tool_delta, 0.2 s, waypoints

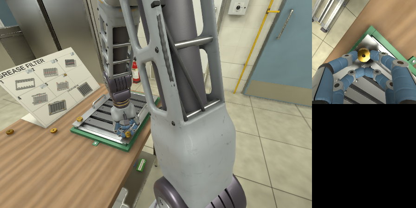R -129 478 419, 0 100 0, -93 0 -37, 19, tips 18 -17 146, 18 17 146, -18 6 142, -18 -4 142. Base. Camera 535, 0 62 79, 100 0 0

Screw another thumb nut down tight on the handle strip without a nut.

R503490500500500564485t500521491i500470485m500483491r500517491 B500500500
